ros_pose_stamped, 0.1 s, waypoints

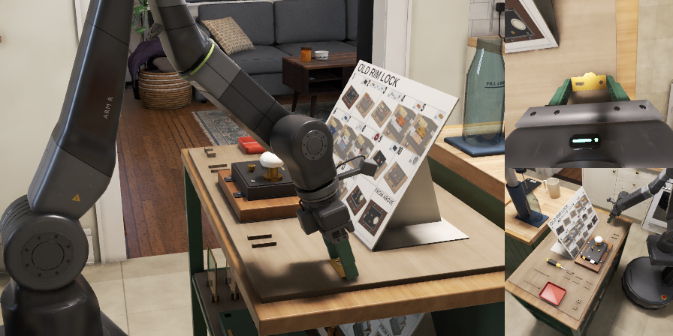R 492 -187 27, 28 -13 -95, -40 -92 0, 67. Base. Camera -243 -947 542, 56 77 -31, 80 -60 -2
pose: {position: {x: 0.4920, y: -0.1871, z: 0.0267}, orientation: {x: 0.968, y: -0.199, z: 0.152, w: 0.034}}
gripper: {position: 0.0669}
base: {forward: 0.0000, left: 0.0000, turn_left: 0.000}

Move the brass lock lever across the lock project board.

pose: {position: {x: 0.4920, y: -0.1870, z: 0.0268}, orientation: {x: 0.968, y: -0.199, z: 0.152, w: 0.034}}
gripper: {position: 0.0779}
base: {forward: 0.0005, left: -0.0005, turn_left: 0.000}
